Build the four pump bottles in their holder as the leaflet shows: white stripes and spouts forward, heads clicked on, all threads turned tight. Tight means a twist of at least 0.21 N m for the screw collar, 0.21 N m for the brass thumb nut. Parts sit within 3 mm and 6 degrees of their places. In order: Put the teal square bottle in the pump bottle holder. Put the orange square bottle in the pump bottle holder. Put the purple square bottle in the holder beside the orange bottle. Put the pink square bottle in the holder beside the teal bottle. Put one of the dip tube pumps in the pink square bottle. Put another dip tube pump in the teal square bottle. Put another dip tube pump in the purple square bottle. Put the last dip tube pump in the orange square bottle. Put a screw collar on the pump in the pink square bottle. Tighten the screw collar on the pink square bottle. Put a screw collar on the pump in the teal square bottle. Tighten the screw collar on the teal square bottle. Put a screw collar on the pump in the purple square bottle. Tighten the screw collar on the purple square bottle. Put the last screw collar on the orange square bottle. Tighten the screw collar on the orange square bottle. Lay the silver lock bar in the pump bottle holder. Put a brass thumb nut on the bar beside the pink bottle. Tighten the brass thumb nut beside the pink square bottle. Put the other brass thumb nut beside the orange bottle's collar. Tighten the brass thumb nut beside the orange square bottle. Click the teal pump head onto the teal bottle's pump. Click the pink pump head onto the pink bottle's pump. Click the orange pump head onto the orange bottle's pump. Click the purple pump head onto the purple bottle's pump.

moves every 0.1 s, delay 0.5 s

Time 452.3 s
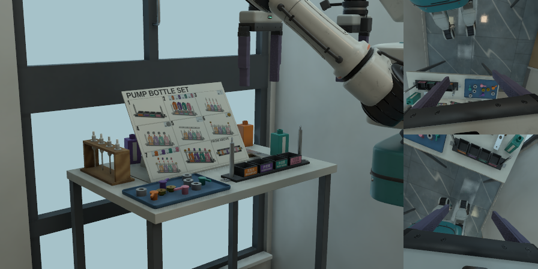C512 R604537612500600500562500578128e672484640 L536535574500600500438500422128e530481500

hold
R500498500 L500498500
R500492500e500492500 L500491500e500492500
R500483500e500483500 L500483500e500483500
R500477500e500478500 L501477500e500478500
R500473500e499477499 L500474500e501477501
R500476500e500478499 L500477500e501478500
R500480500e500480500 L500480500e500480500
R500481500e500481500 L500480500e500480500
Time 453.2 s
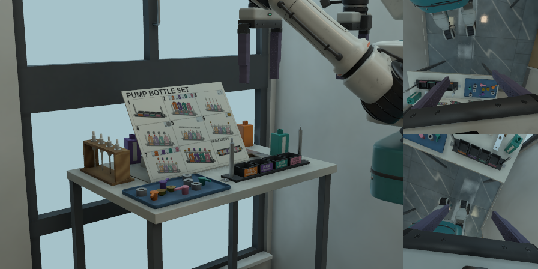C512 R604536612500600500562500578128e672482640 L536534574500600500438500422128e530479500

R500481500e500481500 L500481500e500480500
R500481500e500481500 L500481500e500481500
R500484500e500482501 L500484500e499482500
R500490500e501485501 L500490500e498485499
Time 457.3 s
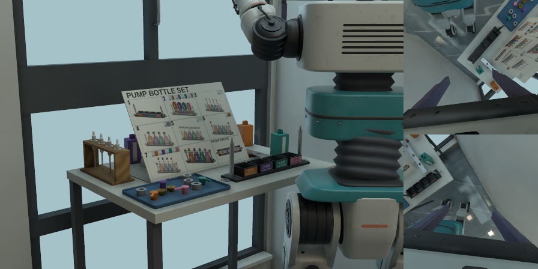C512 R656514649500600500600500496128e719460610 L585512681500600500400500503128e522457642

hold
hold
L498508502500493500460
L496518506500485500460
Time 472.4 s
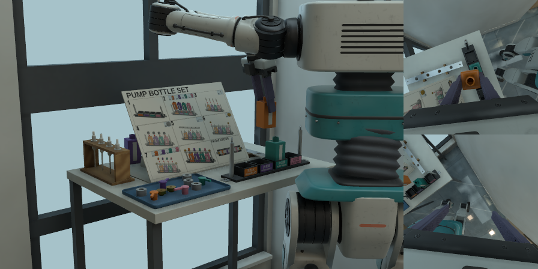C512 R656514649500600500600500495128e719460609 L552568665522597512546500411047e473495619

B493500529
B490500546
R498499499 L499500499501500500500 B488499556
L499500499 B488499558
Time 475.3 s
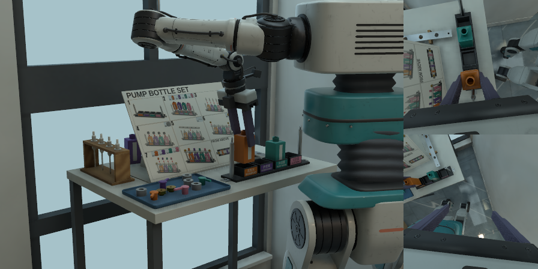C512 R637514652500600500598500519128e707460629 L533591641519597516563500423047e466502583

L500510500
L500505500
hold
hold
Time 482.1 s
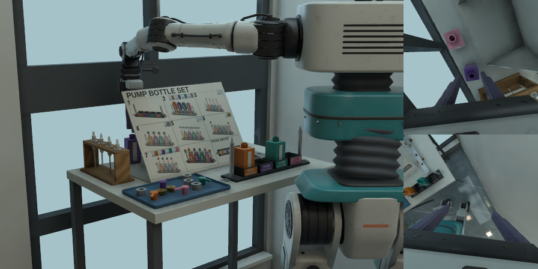C512 R651514652500600500600500501128e716460617 L439588684500600500539500408060e472506618

L500519499
L500517500
L500515500
L500513500
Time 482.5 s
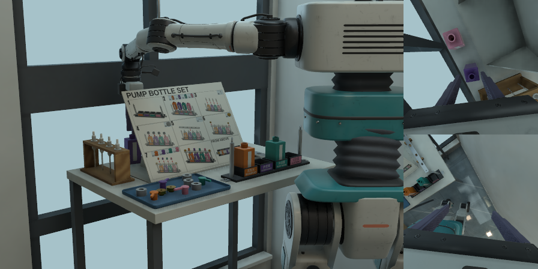C512 R651514652500600500600500501128e716460617 L439591683500600500539500408060e472507618

L500511500
L500506500
hold
hold
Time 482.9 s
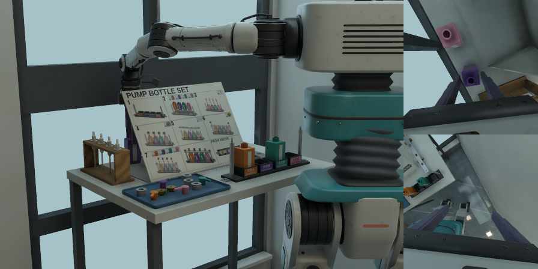C512 R651514652500600500600500501128e716460617 L439598683500600500539500408060e473510619

L500500500500500500460
L500500500500500500460
L500500500500500500460
L500500500500500500460
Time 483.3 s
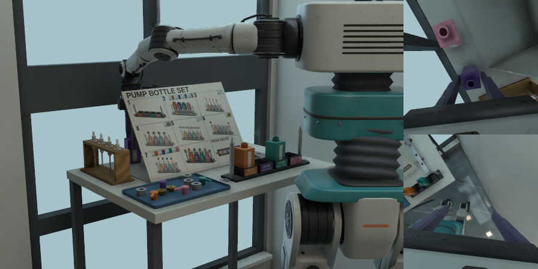C512 R651514652500600500600500501128e716460617 L439602683500600500539500408060e473512620

L500500500500500500490
L500500500500500500490
L500500500500500500490
hold
hold
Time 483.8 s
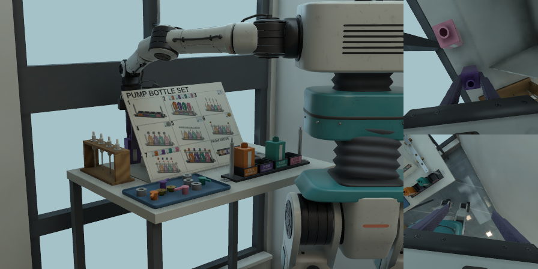C512 R651514652500600500600500501128e716460617 L439602683500600500539500408047e473512620

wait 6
L500489500
L500476500
L500461500
L500449500
L500442500
L500440500
L500440500
L500441500
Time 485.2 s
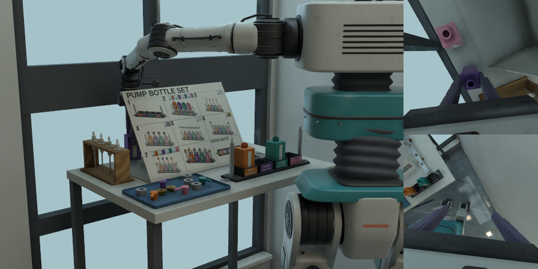C512 R651514652500600500600500501128e716460617 L439597683500600500539500408047e472510618

L501440500e507475507
L504441499e508474508
L514444496499499500500
L525451493499498500500
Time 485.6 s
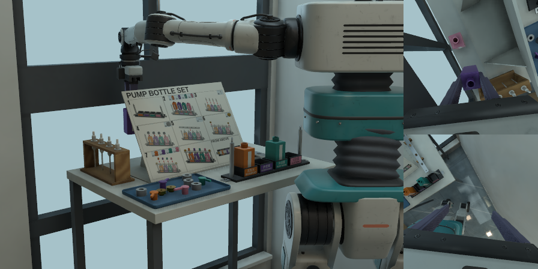C512 R651514652500600500600500501128e716460617 L439573683500600501539501408047e471502615

L539465489499497500500
L550481485499496500500
L556495483500496499500
L559504483500496498500
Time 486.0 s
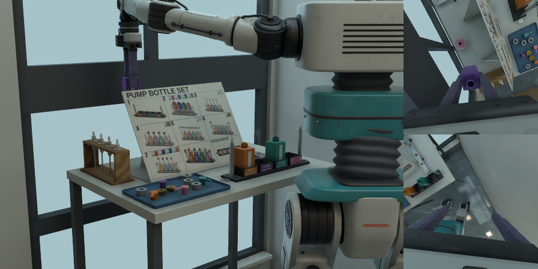C512 R651514652500600500600500501128e716460617 L439546683500600501539501408047e473492617

L559507482499496498500
L559508482499495498500
L559508483499495498500
L559508483499496499500e500498499
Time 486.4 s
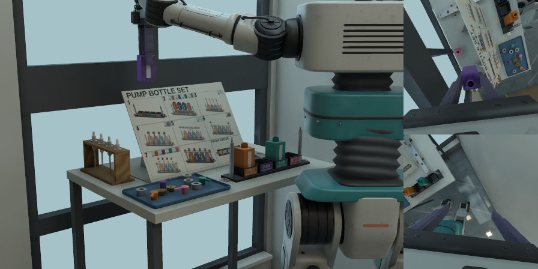C512 R651514652500600500600500501128e716460617 L452531679499600500543500410047e471489609

L560508483500496499500e502494503
L560507483500496498500e503493506
L560507482499495498500e505491511
L560508483499495498500e507488515
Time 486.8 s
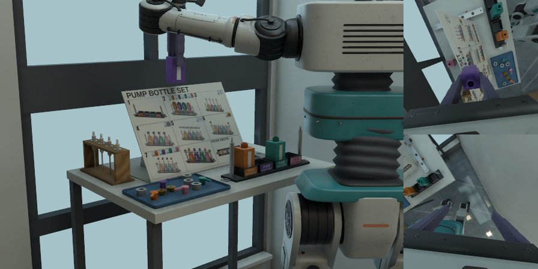C512 R651514652500600500600500501128e716460617 L481532671499600500549501413047e468494603

L559510484499496498500e510485519
L556514484499496498500e512484521
L550523485500496498500
L542531487500497498500
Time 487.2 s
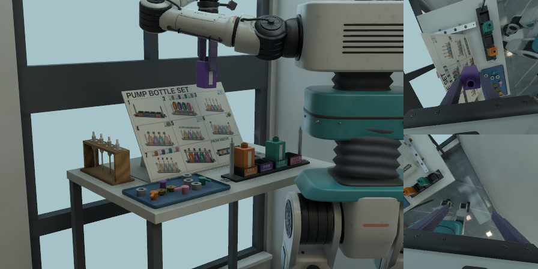C512 R651514652500600500600500501128e716460617 L506535664498600501555502416047e469492603

L531539490499498498500
L521543494
L512545497500499499500
L505544498e501512509
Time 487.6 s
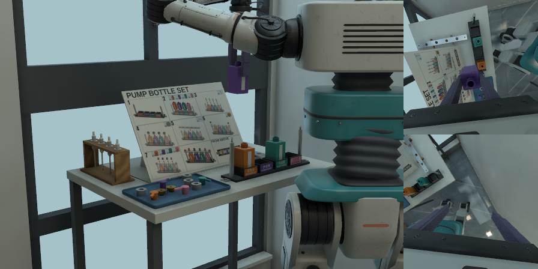C512 R651514652500600500600500501128e716460617 L531539657498600500561501420047e473485612

L502543498500500499500e501512507
L501542499
L500542500
L500539500
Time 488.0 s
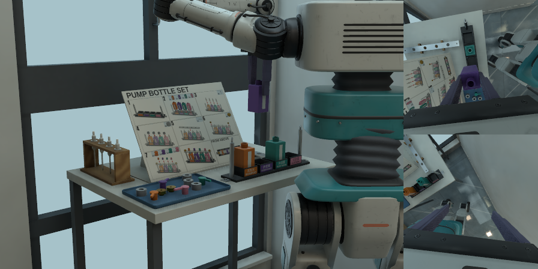C512 R651514652500600500600500501128e716460617 L544555653499600500563500422047e477485621

L500530500
L500520500
L501510500
hold
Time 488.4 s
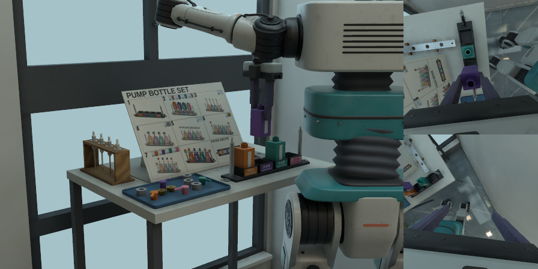C512 R651514652500600500600500501128e716460617 L546574652499600499563500423047e478491625

hold
hold
hold
L500507500
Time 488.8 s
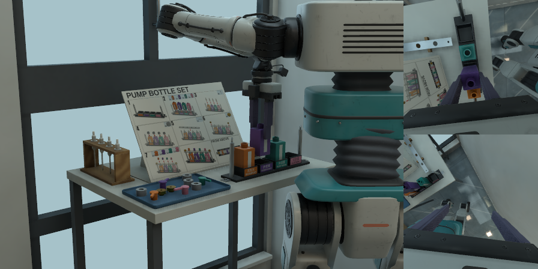C512 R651514652500600500600500501128e716460617 L546588652500600500564500423047e479497628

L500514499e502502504
L500515499
L500513500
L500513500
L500512500
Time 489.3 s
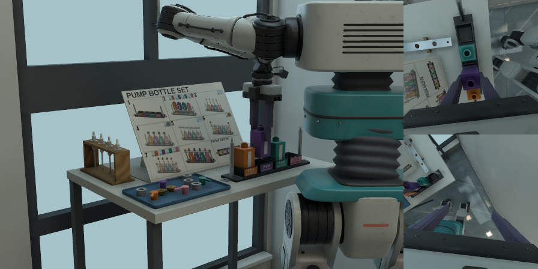C512 R651514652500600500600500501128e716460617 L546589652500600500564500423047e479497628

L500511500
L500510500
L500506500
hold
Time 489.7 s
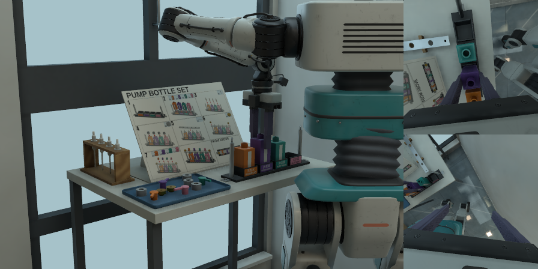C512 R651514652500600500600500501128e716460617 L546596652500600500564500423047e480499630

hold
L500500500500500500510
L500500500500500500508
hold
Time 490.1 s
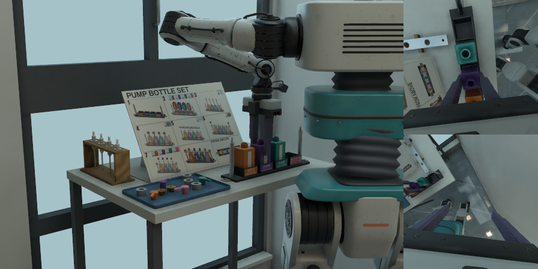C512 R651514652500600500600500501128e716460617 L546600652500600500564500423047e481502631

hold
hold
hold
hold
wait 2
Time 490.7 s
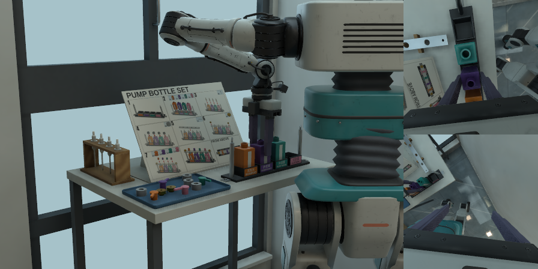C512 R651514652500600500600500501128e716460617 L546600652500600500564500423057e481502632

L500489500
L500476500500500500505
L500461500
L500449500e493478486
L500443501e495475486
L498441501e495478485
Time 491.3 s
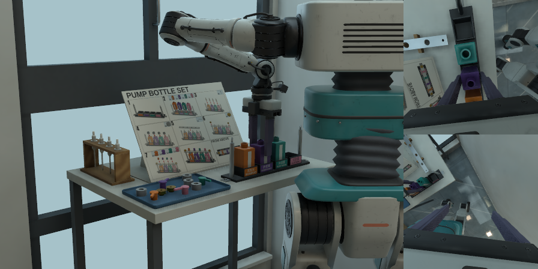C512 R651514652500600500600500501128e716460617 L546600652500600500564500423055e481502632

L491442505e494482483
L482446511e493487481
L471455519499501500500e491495480
L461466525499502500500e491501482
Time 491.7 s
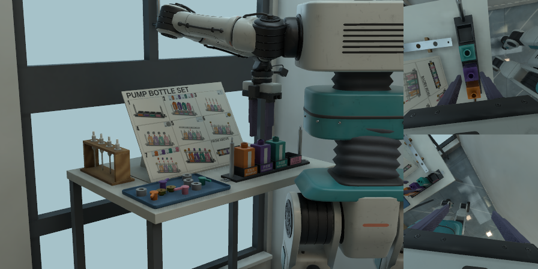C512 R651514652500600500600500501128e716460617 L546584652500600500564500423056e478495627

L453478529499502501500
L450488531500502501500
L448492532500502501500
L447493533500502501500
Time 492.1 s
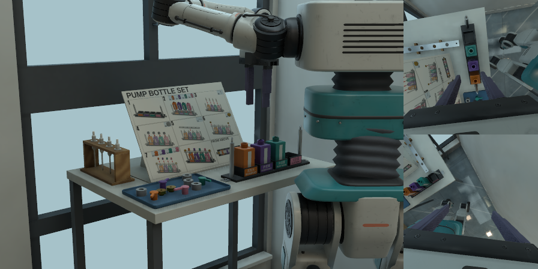C512 R651514652500600500600500501128e716460617 L542559655500600501564500423060e475487619

L448494533500502501500
L448494533501502501500e503497505
L447494533501502501500e505494509
L447493533501502501500
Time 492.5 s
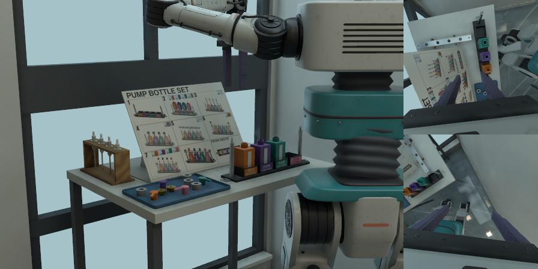C512 R651514652500600500600500501128e716460617 L523548666501600500561499421060e472490612

L448495533500502502500
L449499532500502502500
L452508530
L457519526501501501500
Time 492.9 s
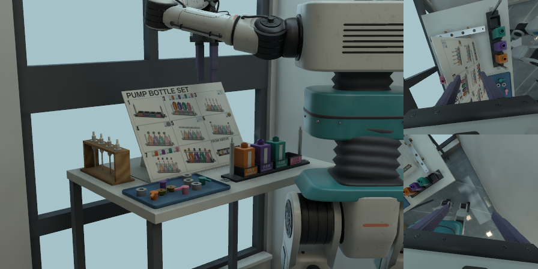C512 R651514652500600500600500501128e716460617 L500545680501600499558499419060e472491612

L468532520
L478541514501501502500
L488544508
L495544503
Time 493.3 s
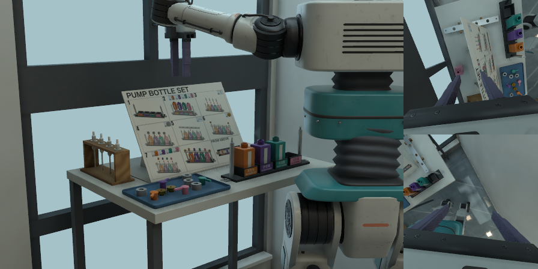C512 R651514652500600500600500501128e716460617 L478543694501600499556498417060e476488621

L498543501
L499543500
L500542500e499514500
L500539500e501512503
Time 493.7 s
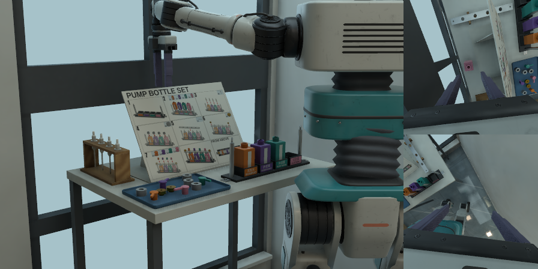C512 R651514652500600500600500501128e716460617 L464555702501600499555498416060e481493630

L500531500
L499521500
L499510500
hold
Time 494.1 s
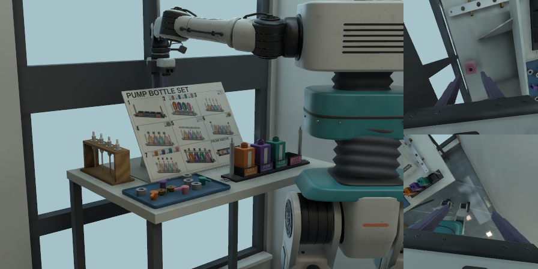C512 R651514652500600500600500501128e716460617 L462574703500600499554499416060e480501631

hold
L500507500500499500500
L501514500500498500500
L501518500
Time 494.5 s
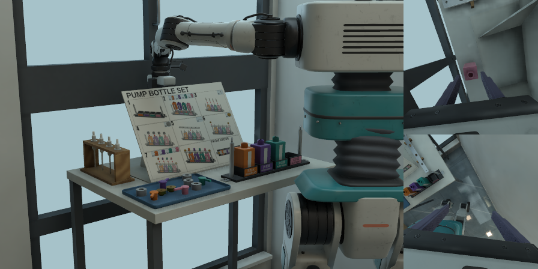C512 R651514652500600500600500501128e716460617 L462588703500600499555500416060e481505632

L500519501
L500518500
L500516501
L500513500
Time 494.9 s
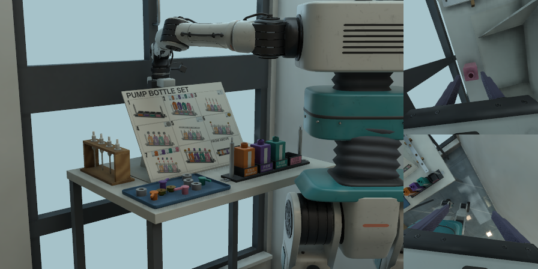C512 R651514652500600500600500501128e716460617 L462590703500600500555500417060e481506632

L500511500
hold
L500502500
hold
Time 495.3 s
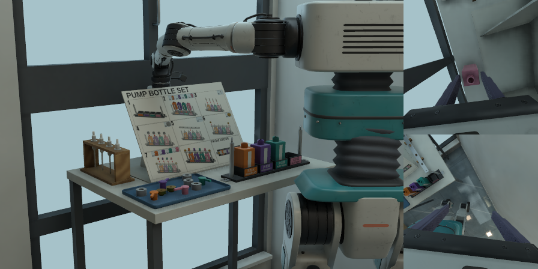C512 R651514652500600500600500501128e716460617 L463597703500600500556500417060e482510634

L500500500500499500460
L500500500500499500460
L500500500500500500460
hold
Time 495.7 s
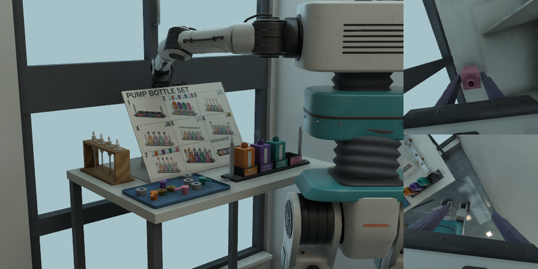C512 R651514652500600500600500501128e716460617 L462602703500600500556500417060e483513635

L500500500500500500460
L500500500500500500490
L500500500500500500490
L500500500500500500490
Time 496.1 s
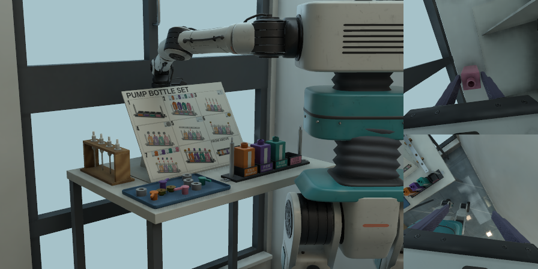C512 R651514652500600500600500501128e716460617 L462602703500600500557500418054e483513635

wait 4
L500489500
L500476500
L500459500
L500447500
L500441500
L500440499
L500440499e503473499
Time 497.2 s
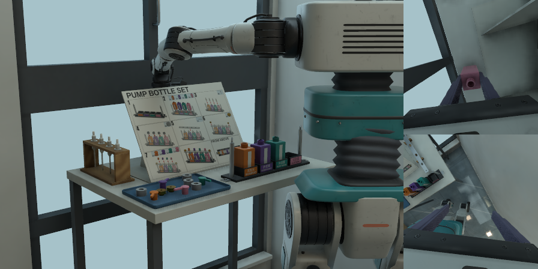C512 R651514652500600500600500501128e716460617 L462601703500600500557500417047e483512634

L501440500
L502439501
L504440499500498500500
L514443496500494500500
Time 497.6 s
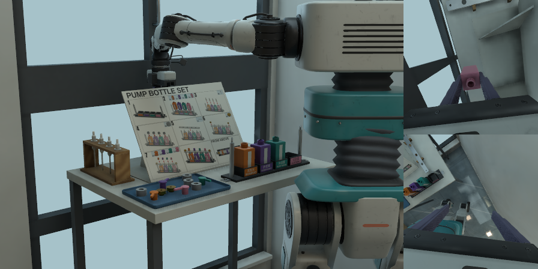C512 R651514652500600500600500501128e716460617 L462579703500600500556500417047e480502631

L526450493499489500500
L541467489499483500500
L552484486499477500500
L557497484500475500500
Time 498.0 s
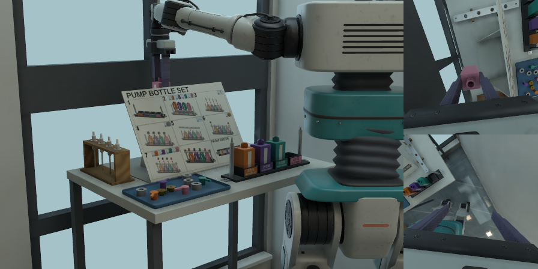C512 R651514652500600500600500501128e716460617 L463552703500600500556500417047e482491631

L559505484500475499500e494497489
L560508484500474498500e497496493
L560508484499474498500e501495499
L560507484499474499500
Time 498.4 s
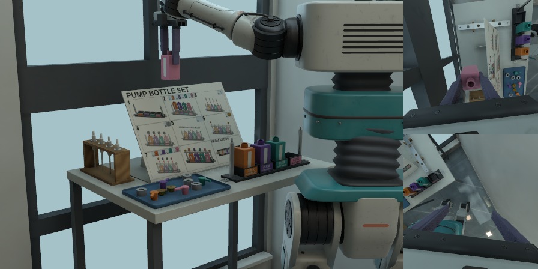C512 R651514652500600500600500501128e716460617 L474531700500600500570500428047e483483628

L560508484500474499500
L560508484500475499500
L560507484500475499500e515488512
L560507484500474499500e519485514
